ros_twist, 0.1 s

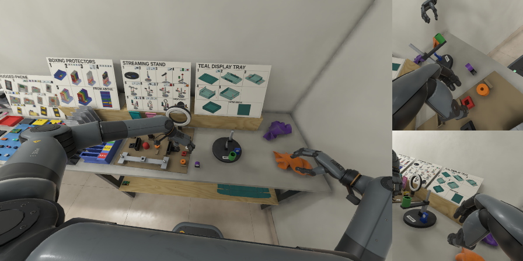R 430 -404 182, 32 49 -81, 82 28 49, 36, tips 17 20 124, 26 73 125, 6 73 125, -15 73 121. L 512 116 65, 0 0 -100, 5 100 0, 46, tips 17 -15 123, 26 -78 125, 6 -78 124, -13 -40 66. Head 6 50. Camera 127 8 709, 64 7 -77, 10 -99 0

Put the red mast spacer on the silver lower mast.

right_twist: {linear: {x: 0.000, y: 0.000, z: 0.000}, angular: {x: 0.00, y: 0.00, z: 0.00}}
right_gripper: {position: 0.036}
right_thumb: {thumb_x: 0.000, thumb_y: 0.000, thumb_z: 0.000}
right_index: {index_x: 0.000, index_y: 0.000, index_z: 0.000}
right_middle: {middle_x: 0.000, middle_y: 0.000, middle_z: 0.000}
right_ring: {ring_x: 0.000, ring_y: 0.000, ring_z: 0.000}
left_twist: {linear: {x: 0.005, y: 0.010, z: -0.048}, angular: {x: 0.00, y: 0.00, z: 0.00}}
left_gripper: {position: 0.046}
left_thumb: {thumb_x: 0.000, thumb_y: 0.000, thumb_z: 0.000}
left_index: {index_x: 0.000, index_y: 0.000, index_z: 0.000}
left_middle: {middle_x: 0.000, middle_y: 0.000, middle_z: 0.000}
left_ring: {ring_x: 0.000, ring_y: 0.000, ring_z: 0.000}
head: {pan: 0.00, tilt: 0.00}
